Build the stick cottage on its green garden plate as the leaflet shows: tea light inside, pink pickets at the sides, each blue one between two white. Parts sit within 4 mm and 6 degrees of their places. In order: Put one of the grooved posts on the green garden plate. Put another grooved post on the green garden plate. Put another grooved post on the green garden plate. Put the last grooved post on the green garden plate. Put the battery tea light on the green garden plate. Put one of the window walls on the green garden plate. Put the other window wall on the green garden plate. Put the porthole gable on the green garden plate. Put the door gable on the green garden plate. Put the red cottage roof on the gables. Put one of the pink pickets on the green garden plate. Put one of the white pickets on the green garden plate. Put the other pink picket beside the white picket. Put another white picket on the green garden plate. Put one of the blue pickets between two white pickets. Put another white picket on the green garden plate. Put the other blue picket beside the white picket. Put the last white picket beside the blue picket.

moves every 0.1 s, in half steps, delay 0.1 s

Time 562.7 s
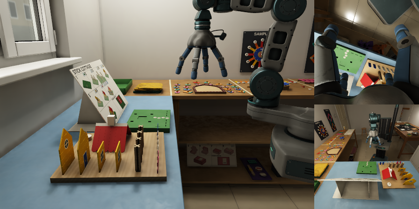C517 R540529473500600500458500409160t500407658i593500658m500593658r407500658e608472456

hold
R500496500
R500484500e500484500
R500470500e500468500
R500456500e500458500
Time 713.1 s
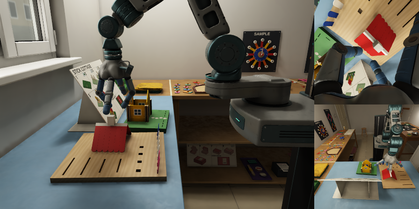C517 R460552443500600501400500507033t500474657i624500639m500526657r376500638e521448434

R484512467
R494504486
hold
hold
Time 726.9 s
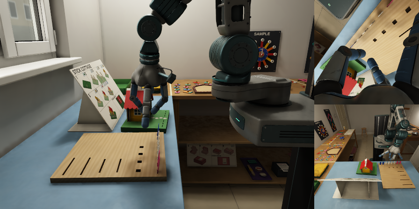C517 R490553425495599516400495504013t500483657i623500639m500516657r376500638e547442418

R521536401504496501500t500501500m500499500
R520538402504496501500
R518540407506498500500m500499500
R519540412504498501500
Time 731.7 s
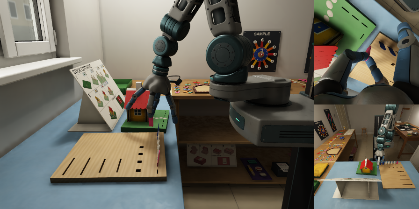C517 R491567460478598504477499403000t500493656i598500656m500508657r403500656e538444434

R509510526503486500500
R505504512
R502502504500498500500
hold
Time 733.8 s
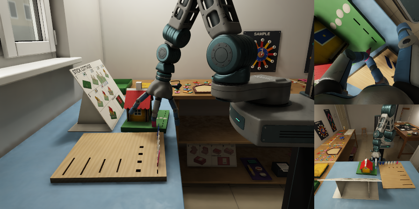C517 R493574468478597502489500401000t500493656i597500656m500508656r403500656e534448441

R500500500
Rt500508495m500485490
Rt500503498m500495497
Rt500499500m500501500
Rt500497500m500503500
Rt500496500m500503500
hold
Ri505500498r495500498
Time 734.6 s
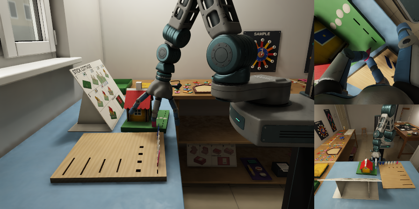C517 R493574468478597502489500401002t500490657i597500656m500511657r403500656e534448441

Rt500498500i514500492m500502500r485500491
R500498500t500498501i515500491r485500491
R500486500i515500491m500502501r486500491
R500472500497502500500i513500491r487500490e520494478
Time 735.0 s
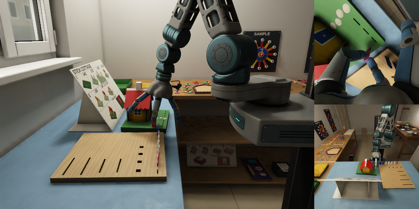C517 R493574468478597502489500401006t500487657i608500650m500513657r392500650e534448441

R501456490497508500500i511500492r489500491e534490453
R501444477500516500500t500498500i508500493m500502500r491500493e541486435
R502450462500524500500e543484431
R504464450500532500500t500498500e538490433
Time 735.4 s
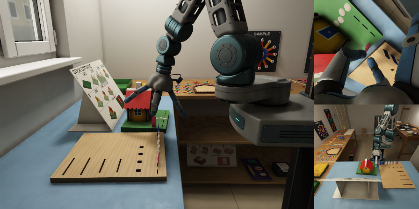C517 R493565465477597503483499402009t500486658i621500641m500514658r379500640e540445432

R504480445497536500500e532492443
R505492443497536500500e526496453
R502502446500536500500e519502458
R502506446500536500500e515502462
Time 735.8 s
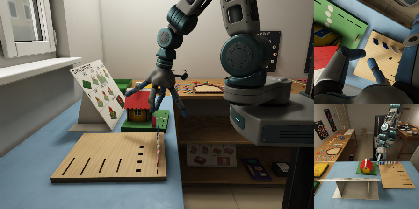C517 R494560455478597507462498408012t500484658i624500639m500516657r376500638e547444420

R504508445499536501500e509504468
R504508447499536501500
R504508447497536500500
R504508445497536500500
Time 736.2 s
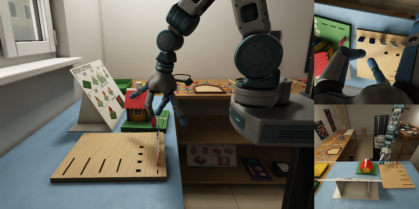C517 R495561443480597513436497424012t500484658i624500639m500516657r376500638e550444412

R502508446500536500500
R502508446500536500500
R504508445499536501500
R504508447499536501500
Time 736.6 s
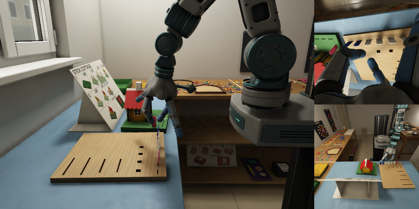C517 R495563431484597517417496444012t500484658i624500639m500516657r376500638e550445406

R504508447499536501500
R504510445499536501500
R502512446499536501500
R504514447500536500500
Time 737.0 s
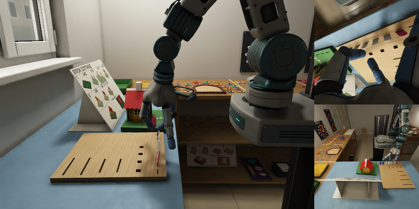C517 R496565421487597520406495465012t500484658i624500639m500516657r376500638e550446400

R504516450500534500500
R503516454499530501500
R502512467499522501500
R500508479499514501500
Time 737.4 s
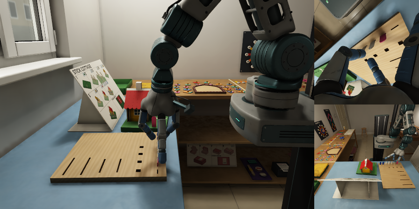C517 R497568409493597522400494493012t500484658i624500639m500516657r376500638e547449395

R501504490
R500500497500502500500
hold
hold
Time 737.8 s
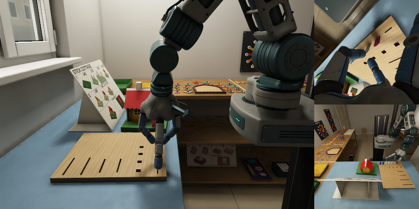C517 R497569406494597523400494500012t500484658i624500639m500516657r376500638e546450393

R503510500500498506500
R506522500501498511500
R506528500499498510500
R503528500
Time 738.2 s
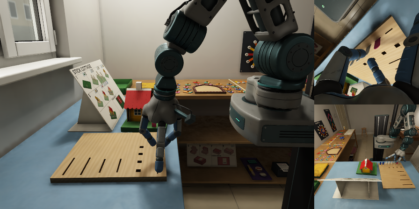C517 R498572406489597523401489499012t500484658i624500639m500516657r376500638e546450392

R501518501
hold
hold
Rt500505500m500495500
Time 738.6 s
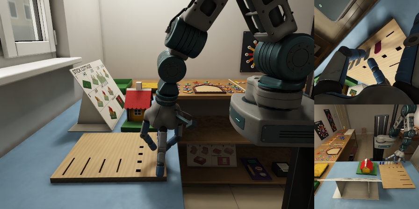C517 R498575406488597522401488498012t500484658i624500639m500516657r376500638e544452392

hold
Rt500505500m500495500
Rt500505500m500495500
Rt500505500m500495500
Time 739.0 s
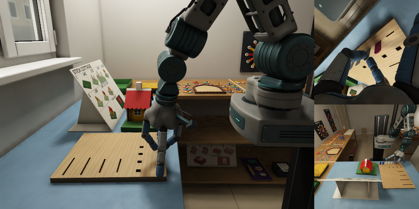C517 R498575406488597522401488498004t500489658i624500639m500512657r376500638e544452392

Rt500503500m500497500
Rt500505497i499500501m500492495r501500501
Rt500510493i496500504m500484489r504500504
R500498500t500513491i493500506m500479486r507500506
R499486499i493500506r507500506
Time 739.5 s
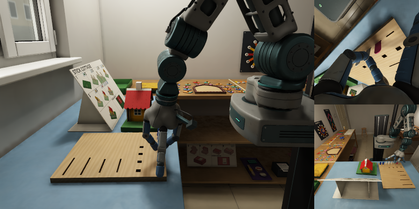C517 R498575406488597522401488498000t500492657i623500639m500508657r377500639e544452392

R500472500i493500506r507500506
R513456509500500497500i493500505r507500505
R530446524500502497500i494500505r507500505
R537450549500504497500
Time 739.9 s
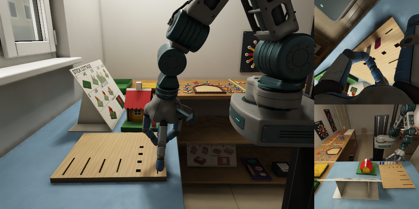C517 R498571406488597522401488498000t500493656i615500646m500508657r384500646e549449393

R534464573i494500504r507500504
R528478592501502496500i497500502r506500504e531490528
R526488600501504496500e517498526
R526494600i499500501r505500503e509502526
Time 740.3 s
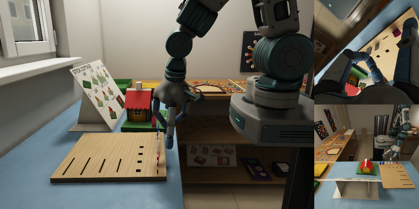C517 R505562418490597522401490500000t500493656i609500650m500508657r392500651e559444399

R523500601501504499500r502500501e495502530
R522506602501504496500e485502535
R519508602i501500499r501500500
R517508601501504499500
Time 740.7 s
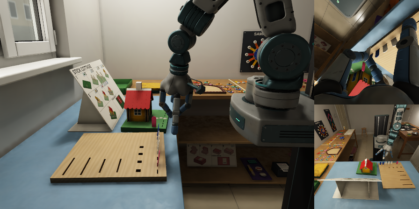C517 R511561439493597522400492502000t500493656i608500651m500508657r397500654e559444406

R515508601501504499500t500512493r503500501
R508508603501504496500r504500502
R501508605501504496500
R494508604500504497500r504500502
